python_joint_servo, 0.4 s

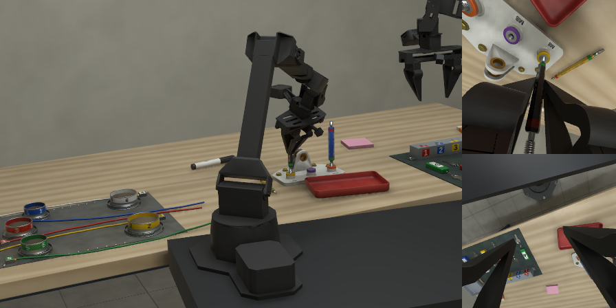R joints 62 29 49 1 104 60, 286 -41 255, -3 -1 -100, -3 100 -1, 66. L joints 37 31 81 -27 59 79, 528 222 90, 39 20 -90, -50 87 -2, 12. Camera -1266 807 638, 93 -22 -28, -25 -97 -4
right.servo_j([1.078, 0.504, 0.850, 0.023, 1.812, 1.050])
right.gripper.move(0.066)
left.servo_j([0.640, 0.546, 1.410, -0.476, 1.033, 1.376])
left.gripper.move(0.012)

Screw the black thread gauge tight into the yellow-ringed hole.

left.servo_j([0.590, 0.464, 1.547, -0.378, 0.815, 0.893])
left.gripper.move(0.008)
